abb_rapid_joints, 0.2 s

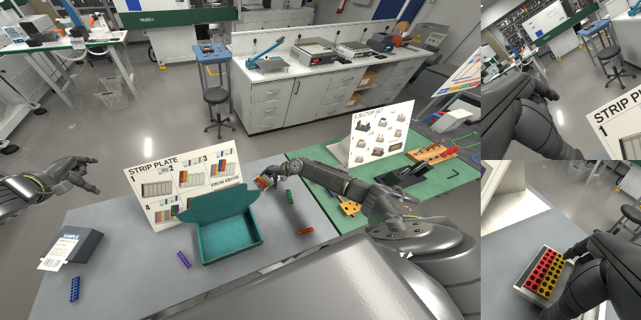R joints 22 52 -46 78 84 -35 -14, 491 -298 40, -13 26 -96, 94 33 -3, 60, tips 13 -10 103, 13 89 104, 6 36 62, -8 34 55, -18 33 50. L joints 114 83 -122 131 40 -44 78, 497 275 355, 29 -22 -93, -96 -7 -29, 59, tips 13 10 103, 13 -86 105, 5 -36 62, -9 -34 56, -18 -33 50. Torso joints 909. Base. Head -19 50. Camera 126 -25 724, 61 -21 -77, -33 -95 0
T_ROB_R: MoveAbsJ [21.5,51.9,-45.5,77.8,83.5,-34.8,-14.5], vmax, fine, tool0;
T_ROB_R: g_MoveTo 60.3;
T_ROB_R: Set_thumb [12.8,-10.3,103.3];
T_ROB_R: Set_index [12.8,88.9,103.9];
T_ROB_R: Set_middle [5.7,36.3,62.0];
T_ROB_R: Set_ring [-8.0,34.0,55.1];
T_ROB_R: Set_little [-17.6,32.6,50.4];
T_ROB_L: MoveAbsJ [114.5,82.7,-122.1,130.9,40.2,-44.2,77.8], vmax, fine, tool0;
T_ROB_L: g_MoveTo 58.7;
T_ROB_L: Set_thumb [12.7,10.1,103.4];
T_ROB_L: Set_index [13.1,-86.0,104.8];
T_ROB_L: Set_middle [5.0,-36.3,62.1];
T_ROB_L: Set_ring [-8.6,-33.7,55.9];
T_ROB_L: Set_little [-18.1,-33.1,50.1];
Set_torso [908.7];
Set_base [0.0,0.0,0.0];
Set_head [-19.0,50.1];

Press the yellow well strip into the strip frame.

T_ROB_R: MoveAbsJ [19.3,54.2,-46.1,80.4,83.5,-35.1,-13.5], vmax, fine, tool0;
T_ROB_R: g_MoveTo 60.0;
T_ROB_R: Set_thumb [12.8,-10.2,102.8];
T_ROB_R: Set_index [12.9,88.4,103.7];
T_ROB_R: Set_middle [5.7,36.3,62.1];
T_ROB_R: Set_ring [-8.0,33.8,54.3];
T_ROB_R: Set_little [-17.4,32.6,50.5];
T_ROB_L: MoveAbsJ [114.5,82.6,-122.1,130.8,40.3,-44.1,77.8], vmax, fine, tool0;
T_ROB_L: g_MoveTo 58.6;
T_ROB_L: Set_thumb [12.7,10.2,103.6];
T_ROB_L: Set_index [13.0,-88.9,103.7];
T_ROB_L: Set_middle [5.0,-37.1,61.4];
T_ROB_L: Set_ring [-8.7,-33.5,55.1];
T_ROB_L: Set_little [-17.9,-33.1,50.2];
Set_base [0.0,0.1,0.0];
